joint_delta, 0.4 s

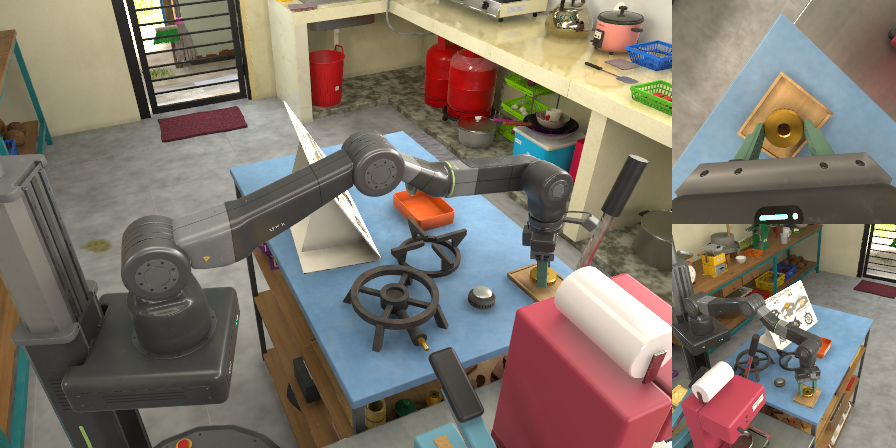R joints -14 81 15 -5 78 41, 852 117 37, 12 -6 -99, -44 -90 0, 55. Torso joints 529. Base. Camera 374 -816 839, 2 82 -57, 100 -5 -3

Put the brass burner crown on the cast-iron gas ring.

R497359741497400513490 B500500500
